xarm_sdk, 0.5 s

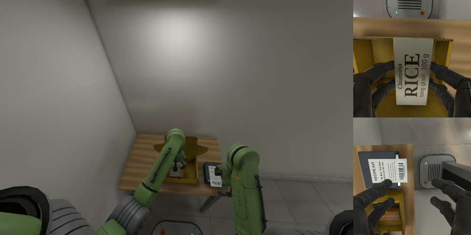R 313 -200 1048, 0 0 -100, -100 0 0, 66, tips 18 -41 146, 18 41 146, -18 41 146, -18 -40 146. L 417 28 986, 0 1 -100, -1 100 1, 52, tips 18 34 147, 18 -34 146, -18 -34 146, -18 34 146. Base. Camera 114 4 1665, 72 4 -70, 6 -100 0
right.set_servo_cartesian([312.9, -199.8, 1048.1, 180.0, 0.3, -90.1])
right.set_gripper_position(442)
right.move_thumb(18.4, -40.9, 146.2)
right.move_index(18.4, 40.6, 146.5)
right.move_middle(-18.4, 40.6, 146.4)
right.move_ring(-18.4, -40.5, 146.3)
left.set_servo_cartesian([417.5, 28.4, 986.4, 179.5, 0.0, -179.7])
left.set_gripper_position(349)
left.move_thumb(18.4, 34.2, 146.5)
left.move_index(18.4, -33.6, 146.4)
left.move_middle(-18.4, -33.7, 146.2)
left.move_ring(-18.4, 34.1, 146.4)
base.move(0.0, 0.0, 0.0)

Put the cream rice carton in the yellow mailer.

right.set_servo_cartesian([312.8, -200.1, 1048.0, 180.0, 0.3, -90.1])
right.move_thumb(18.4, -41.1, 146.2)
right.move_ring(-18.4, -40.8, 146.3)
left.set_servo_cartesian([429.1, 2.5, 980.4, 180.1, 0.1, -179.7])
left.set_gripper_position(250)
left.move_thumb(18.4, 13.0, 140.9)
left.move_index(18.4, -3.7, 136.7)
left.move_middle(-18.4, -2.8, 136.5)
left.move_ring(-18.4, 2.9, 136.6)
